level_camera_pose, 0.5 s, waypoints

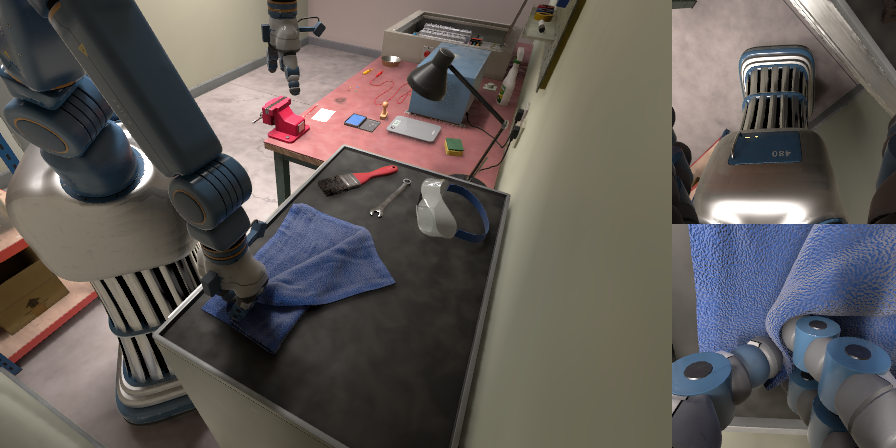R -134 472 322, 0 100 0, 90 0 -44, 0, tips 0 -12 115, 15 8 119, -16 8 119. L -100 287 803, 0 100 0, 36 0 -93, 115, tips 0 72 116, 15 -71 117, -15 -71 117. Camera 510, 3 68 73, 100 -5 0
R466618331500600500590500456000t500500500i500500500m500500500 L475572451500600500536500407115t500500500i500500500m500500500

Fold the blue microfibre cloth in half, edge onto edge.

R466618331500600500590500456039t500477501i499522499m501524498
